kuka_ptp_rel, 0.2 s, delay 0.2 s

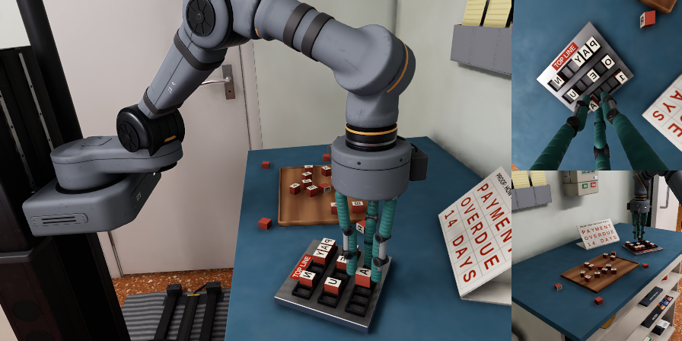R joints 7 26 41 76 -21 75 -26, 582 -259 59, 0 1 -100, 48 88 1, 26. Torso joints 697. Base. Camera 457 -711 424, -6 92 -39, 100 2 -9

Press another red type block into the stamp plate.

PTP_REL {A1 -0.05, A2 0.11, A3 0.68, A4 0.06, A5 0.30, A6 -0.88, A7 0.24}
GRIP(0.0)
